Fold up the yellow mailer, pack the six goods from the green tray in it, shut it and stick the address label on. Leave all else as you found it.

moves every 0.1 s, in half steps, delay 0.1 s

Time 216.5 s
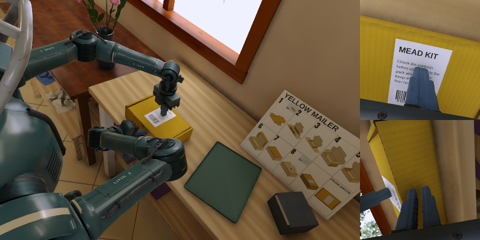C546 R497683397565550557463587467008e513618326 L512676420502600502566500425000e437614428

L452514460
L452514460
L454512461
L468512475
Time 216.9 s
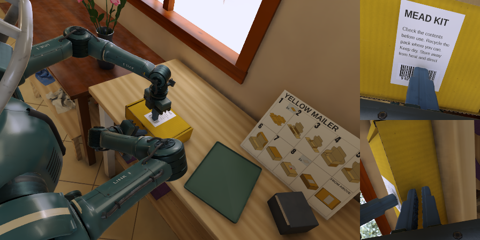C546 R497683397565550557462587467008e513618326 L504676412502600502566500425000e431614432

L483512487
hold
hold
L491468498498494500500
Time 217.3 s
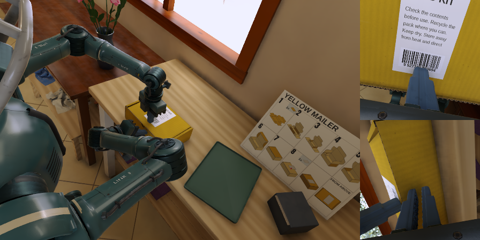C546 R497683397565550557463587467008e512618326 L500676409502600501566500425000e429614433

R502496498 L488428503497486497518e476462512
R498478472498498500500 L484410520498484490500e463454517
R498458445495496503519 L470426531500486492533
R513448440487492507500 L460446542501488494500
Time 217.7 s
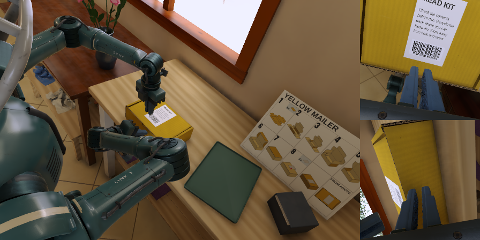C546 R497680394564550558463586466009e514617325 L497663412506600501572496431012e424608435

R529446448479488509530 L458454549501488494532
R539448454476486510500 L454462551501488494500
R541450456476486510527 L455462553500488492529
R542450458478484511500 L452464552500488492500
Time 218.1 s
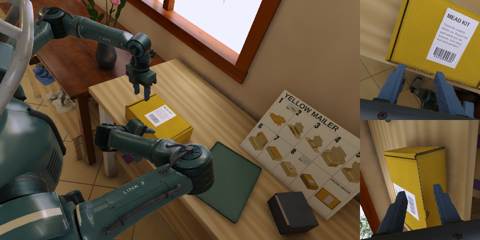C546 R503669383556562555461578451044e524604312 L488653422511599502577493437048e411604439

R540450458478484511521 L454464549499488494517
R538452461480486511500 L464470541499490496500
R533458466481488508500e509452430 L476482528501494496500
R520474481489492505500 L489492515
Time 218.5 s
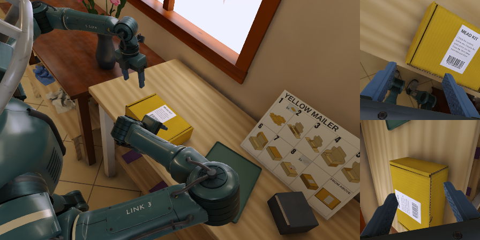C546 R511658374545574551462567436070e530592294 L479647431516599502582488443070e398603442

L497496505
R500502500498500500500
hold
hold
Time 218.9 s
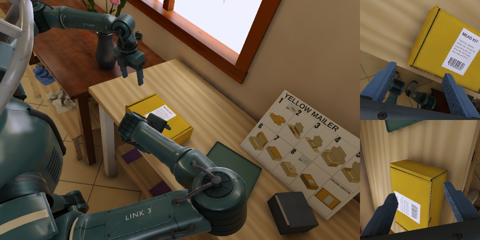C546 R512656373542576549463564433070e530588289 L479646432517599503582488444070e396603442

hold
hold
hold
hold
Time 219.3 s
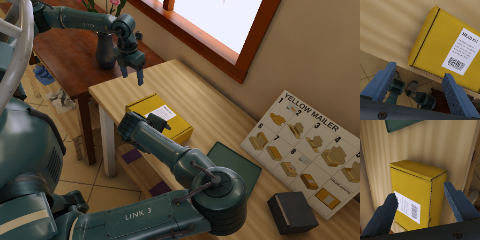C546 R512656373542576549463564433070e530588289 L479646432516599503582488444070e396603442

hold
hold
hold
hold
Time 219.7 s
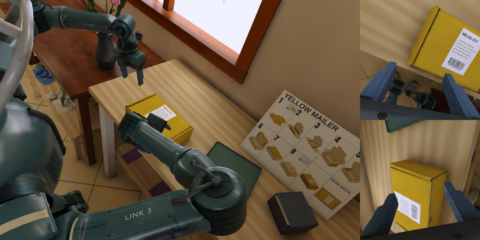C546 R512656373542576549463564433070e530588289 L479646432516599503582488444070e396603442

done
